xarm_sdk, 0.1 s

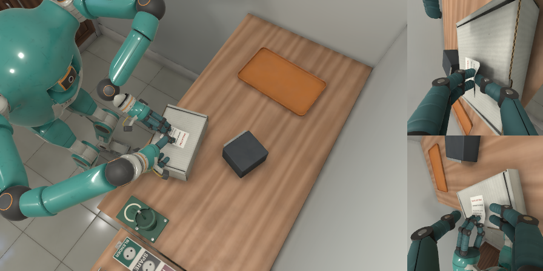R 617 -107 976, 14 68 -72, -19 -70 -69, 50, tips 0 -34 146, 12 33 147, -12 33 146. L 559 -25 908, 78 -1 -63, -63 1 -78, 0, tips 0 6 145, 12 -7 147, -12 -7 146. Base. Camera 889 -422 1904, -18 39 -90, 92 40 -1
right.set_servo_cartesian([616.6, -106.8, 975.8, -136.1, 1.6, -13.5])
right.set_gripper_position(337)
right.move_thumb(0.0, -34.1, 145.5)
right.move_index(11.5, 33.1, 146.6)
right.move_middle(-11.5, 32.9, 146.3)
left.set_servo_cartesian([558.7, -24.8, 907.9, -128.7, 0.3, -91.0])
left.set_gripper_position(0)
left.move_thumb(0.0, 6.1, 145.4)
left.move_index(11.5, -6.7, 146.7)
left.move_middle(-11.5, -7.1, 146.3)
base.move(0.0, 0.0, 0.0)

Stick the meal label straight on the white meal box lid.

right.set_servo_cartesian([618.9, -88.0, 970.8, -136.1, 1.6, -13.5])
right.set_gripper_position(338)
right.move_thumb(0.0, -34.3, 145.5)
right.move_index(11.5, 33.6, 146.6)
right.move_middle(-11.5, 33.0, 146.2)
left.set_servo_cartesian([559.0, -24.8, 908.1, -128.7, 0.3, -91.0])
left.move_thumb(0.0, -1.5, 142.4)
left.move_index(11.5, 0.5, 143.9)
left.move_middle(-11.5, -2.2, 144.8)
base.move(0.0, -0.1, 0.0)
